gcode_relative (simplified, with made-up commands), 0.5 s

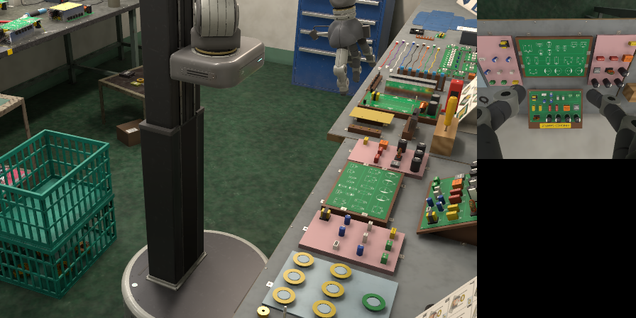R 472 23 346, 22 0 -98, 4 100 1, 87, tips 0 -56 176, 30 125 157, 0 54 178, -30 125 156. Base. Camera 777 -1396 881, -36 79 -49, 90 43 3

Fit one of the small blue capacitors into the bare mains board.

G91 G1 X0.0 Y0.4 Z-48.8 A0.0 B0.0 C0.0 S86.0
